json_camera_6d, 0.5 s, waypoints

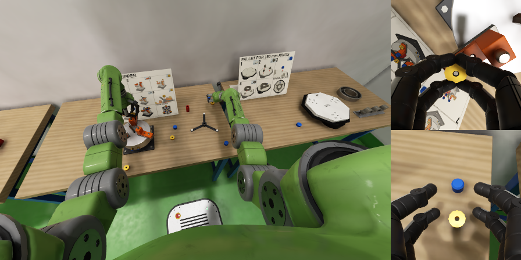R 127 -246 951, -29 -24 93, 93 -31 21, 45, tips 18 -31 146, 18 31 146, -18 31 146, -18 -30 146. L -374 -95 779, 0 56 83, -45 74 -49, 0, tips 19 6 144, 18 -8 145, -18 -6 145, -18 8 145. Base. Camera 724, 0 -56 -83
{"right": {"position": [0.127, -0.246, 0.951], "rotation": [-0.235, -0.920, -0.315, 0.928, -0.308, 0.209], "gripper": 0.045, "thumb": [0.018, -0.031, 0.146], "index": [0.018, 0.031, 0.146], "middle": [-0.018, 0.031, 0.146], "ring": [-0.018, -0.030, 0.146]}, "left": {"position": [-0.374, -0.095, 0.779], "rotation": [0.891, 0.377, -0.252, -0.453, 0.741, -0.495], "gripper": 0.000, "thumb": [0.019, 0.006, 0.144], "index": [0.018, -0.008, 0.145], "middle": [-0.018, -0.006, 0.145], "ring": [-0.018, 0.008, 0.145]}, "base": [0.000, 0.000, 0.000]}

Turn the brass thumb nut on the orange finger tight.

{"right": {"position": [0.127, -0.246, 0.951], "rotation": [-0.234, -0.920, -0.315, 0.928, -0.308, 0.209], "gripper": 0.045, "thumb": [0.018, -0.031, 0.146], "index": [0.018, 0.031, 0.146], "middle": [-0.018, 0.031, 0.146], "ring": [-0.018, -0.031, 0.146]}, "left": {"position": [-0.374, -0.096, 0.778], "rotation": [0.136, 0.824, -0.550, -0.991, 0.115, -0.074], "gripper": 0.000, "thumb": [0.019, 0.000, 0.142], "index": [0.018, 0.005, 0.140], "middle": [-0.018, 0.005, 0.140], "ring": [-0.018, -0.003, 0.140]}, "base": [0.000, 0.000, 0.000]}
